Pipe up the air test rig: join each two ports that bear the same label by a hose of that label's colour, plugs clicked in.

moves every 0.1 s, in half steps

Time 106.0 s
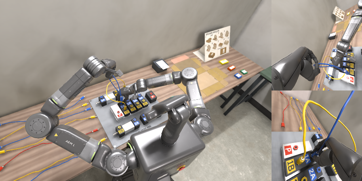C549 R497742427489599492404491527007t514537623i524559625m506560625r490543556l478542551e599669425 L482657408506598519470520407000t517461607i519447609m507455563r490457556l478458551e421651329

hold
L499498502
L499500504
hold
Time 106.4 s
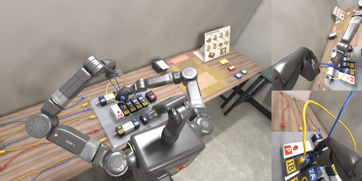C549 R497742427489599492404491527007t514537623i524559625m506560625r490543556l478542551e599669425 L482657408506598519470520407000t517461607i519447609m507455563r490457556l478458551e421651329

hold
L502498501
hold
hold
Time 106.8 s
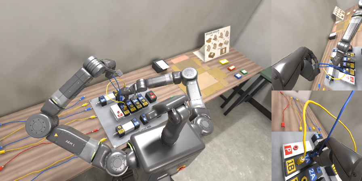C549 R497742427489599492404491527007t514537623i524559625m506560625r490543556l478542551e599669425 L481657408506598519470520407000t517461607i519447609m507455563r490457556l478458551e421651329

hold
R504514499
R503506499
R503500499
